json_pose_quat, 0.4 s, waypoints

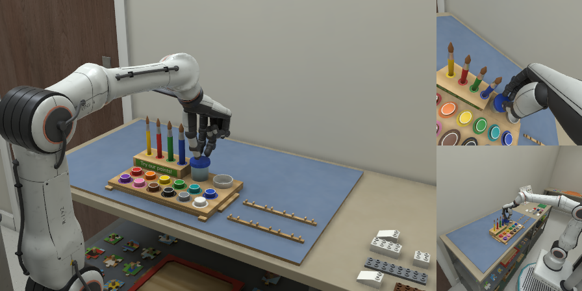R 599 -33 114, -1 0 -100, 99 -11 -1, 10, tips 22 51 176, 34 82 178, 9 82 178, -14 57 94, -30 55 85. Base. Camera -509 -580 677, 84 37 -41, 41 -91 1
{"arm": {"position": [0.599, -0.033, 0.114], "rotation": [0.004, -0.745, -0.667, 0.001], "gripper": 0.010, "thumb": [0.022, 0.051, 0.176], "index": [0.034, 0.082, 0.178], "middle": [0.009, 0.082, 0.178], "ring": [-0.014, 0.057, 0.094], "little": [-0.030, 0.055, 0.085]}, "base": [0.000, 0.000, 0.000]}

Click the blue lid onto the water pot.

{"arm": {"position": [0.600, -0.034, 0.110], "index": [0.033, 0.082, 0.178], "ring": [-0.014, 0.057, 0.093], "little": [-0.030, 0.055, 0.084]}}
